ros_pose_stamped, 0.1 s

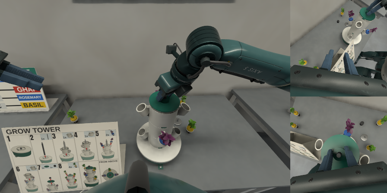R 417 -86 359, 36 21 -91, 50 -87 -1, 33. L 397 290 443, 30 -60 -74, -89 -46 1, 30. Base. Camera 113 -4 625, 75 -4 -66, -5 -100 0
right_pose: {position: {x: 0.4175, y: -0.0858, z: 0.3595}, orientation: {x: -0.944, y: -0.251, z: -0.205, w: 0.059}}
right_gripper: {position: 0.0330}
left_pose: {position: {x: 0.3969, y: 0.2899, z: 0.4435}, orientation: {x: 0.798, y: -0.485, z: 0.303, w: 0.190}}
left_gripper: {position: 0.0296}
base: {forward: 0.0000, left: 0.0000, turn_left: 0.000}

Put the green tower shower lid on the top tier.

right_pose: {position: {x: 0.4174, y: -0.0858, z: 0.3587}, orientation: {x: -0.944, y: -0.251, z: -0.205, w: 0.059}}
right_gripper: {position: 0.0500}
left_pose: {position: {x: 0.3971, y: 0.2898, z: 0.4434}, orientation: {x: 0.798, y: -0.485, z: 0.303, w: 0.190}}
